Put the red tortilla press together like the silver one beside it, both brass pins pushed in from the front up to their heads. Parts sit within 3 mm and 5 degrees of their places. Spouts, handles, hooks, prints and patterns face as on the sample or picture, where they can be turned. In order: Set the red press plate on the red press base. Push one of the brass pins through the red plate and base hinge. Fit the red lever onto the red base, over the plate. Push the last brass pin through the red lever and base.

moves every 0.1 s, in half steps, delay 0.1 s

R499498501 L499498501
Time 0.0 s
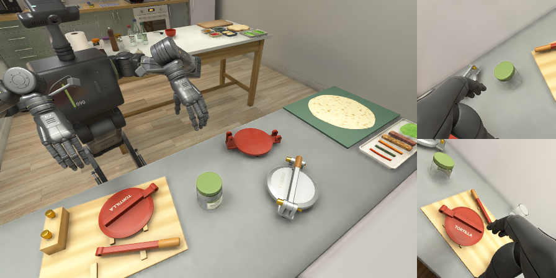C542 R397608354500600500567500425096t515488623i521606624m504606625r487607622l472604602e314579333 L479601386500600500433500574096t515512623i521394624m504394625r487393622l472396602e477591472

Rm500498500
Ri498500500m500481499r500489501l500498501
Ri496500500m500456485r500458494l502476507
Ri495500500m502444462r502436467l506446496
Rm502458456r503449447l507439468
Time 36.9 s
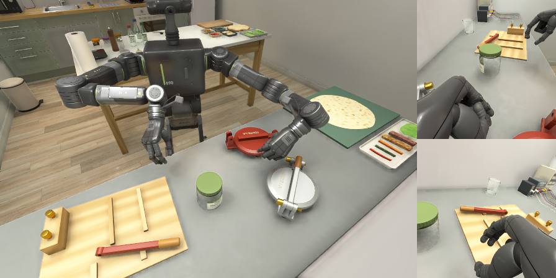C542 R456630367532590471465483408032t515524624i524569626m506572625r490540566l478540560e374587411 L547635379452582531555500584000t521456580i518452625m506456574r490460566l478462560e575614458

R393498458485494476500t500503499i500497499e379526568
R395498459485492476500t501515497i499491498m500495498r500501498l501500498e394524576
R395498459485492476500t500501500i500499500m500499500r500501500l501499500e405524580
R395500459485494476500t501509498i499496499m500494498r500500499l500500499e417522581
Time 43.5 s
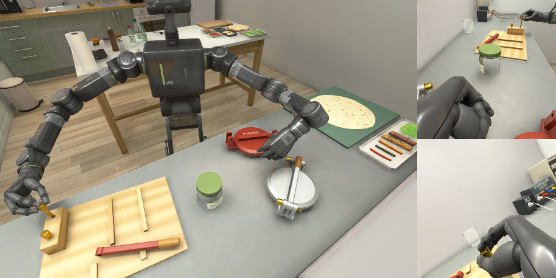C542 R374628322587522456465466413009t515534625i523553625m506562625r490541558l478541552e338616440 L547635379452582531555500584000t521456580i518452625m506456574r490460566l478462560e575614457

R500468502t500512496i499495498m500492497l500501499
R500482502r499501499
Ri500496499r499502499
R501496502
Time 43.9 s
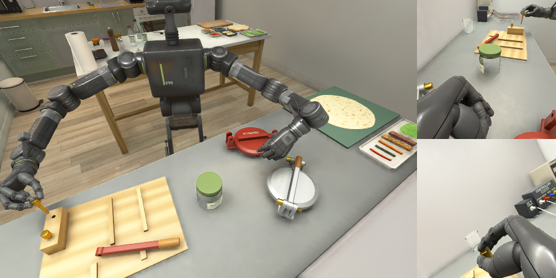C542 R374622322587522456465466413008t515534624i523552625m506562625r490542556l478542551e336612440 L547635379452582531555500584000t521456580i518452625m506456574r490460566l478462560e575614457

Ri499497499
hold
Ri499498499 B498504500
Rt500508498i500499500m499493497 B494515500
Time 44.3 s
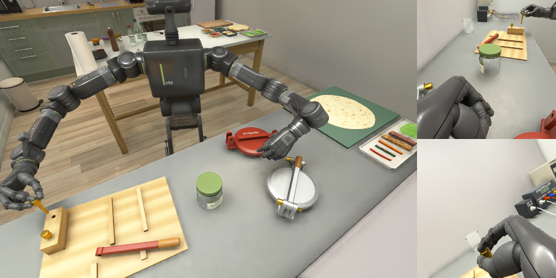C542 R374622322587522456465466413008t515534624i523552625m506562626r490543556l478542551e337612441 L547635379452582531555500584000t521456580i518452625m506456574r490460566l478462560e576614458

B488528500
B483540500
Ri500499499 B480548500
B478554500
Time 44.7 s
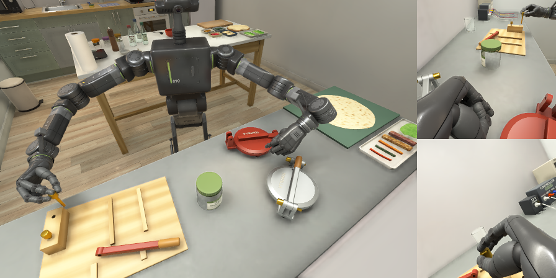C542 R390622331587522456465466413009t515533624i523552625m506562625r490543556l478542551e351612450 L562634389452582531555500584000t521456580i518452625m506456574r490460566l478462560e591614467

B477555500
B478552500
B481546501
B484538501
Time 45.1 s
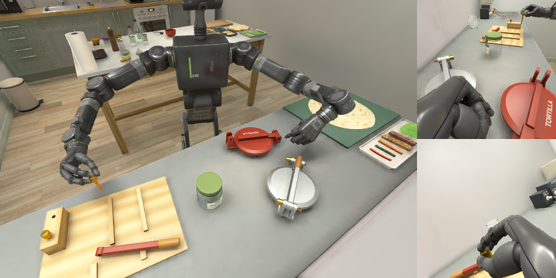C542 R410622343587523456465466413009t515533624i524552624m506562625r490543556l478542551e368612460 L582635400452582531555500584000t521456580i518452625m506456574r490460566l478462560e607614477

B489526500
B494514500
hold
hold
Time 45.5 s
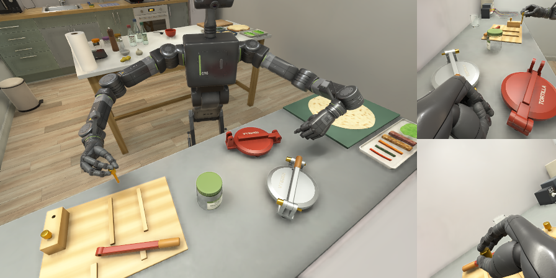C542 R419622348587523456465466413009t515533624i524552624m506562625r490543556l478542551e380612466 L591635406452582531555500584000t521456580i518452625m506456574r490460566l478462560e619614484

Ri499500500
hold
hold
hold
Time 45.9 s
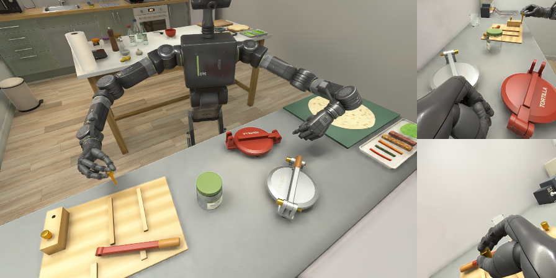C542 R418622348587522457465466413009t515533624i523552625m506562625r490543556l478542551e379612466 L590635405452582531555500584000t521456580i518452625m506456574r490460566l478462560e618614484

hold
hold
hold
R501498502
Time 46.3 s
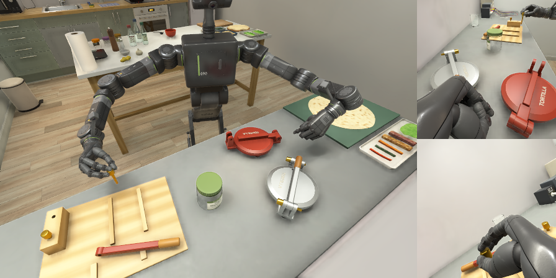C542 R418622348587522457465466413009t515533624i523552625m506562625r490543556l478542551e380612466 L590635406452582531555500584000t521456580i518452625m506456574r490460566l478462560e618614484

R512496511497496503500 L503502505500496500500
R526496521494492507500 L506508508500490500500
R547494534489486512500 L509516513500482500500
R566494544484482517500 L511524515500474500500
